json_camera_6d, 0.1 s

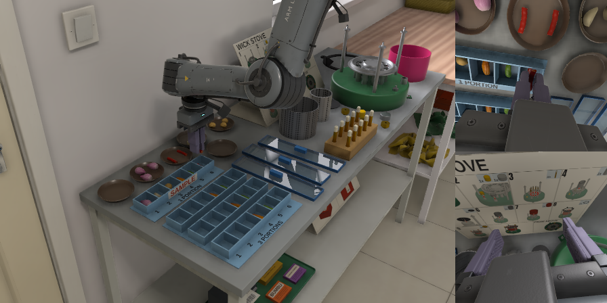R 253 -397 1529, -34 55 76, 53 -55 64, 94. L -85 -13 1274, 0 84 54, 62 -42 66, 9. Base. Camera 739, 0 -84 -53
{"right": {"position": [0.253, -0.397, 1.529], "rotation": [-0.774, -0.623, 0.109, 0.534, -0.552, 0.640], "gripper": 0.094}, "left": {"position": [-0.085, -0.013, 1.274], "rotation": [-0.784, -0.331, 0.525, 0.621, -0.422, 0.660], "gripper": 0.009}, "base": [0.000, 0.000, 0.000]}

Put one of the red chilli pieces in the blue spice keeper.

{"right": {"position": [0.253, -0.396, 1.529], "rotation": [-0.774, -0.623, 0.109, 0.535, -0.552, 0.640], "gripper": 0.094}, "left": {"position": [-0.032, 0.010, 1.241], "rotation": [-0.786, -0.328, 0.524, 0.618, -0.423, 0.663], "gripper": 0.009}, "base": [0.000, 0.000, 0.000]}
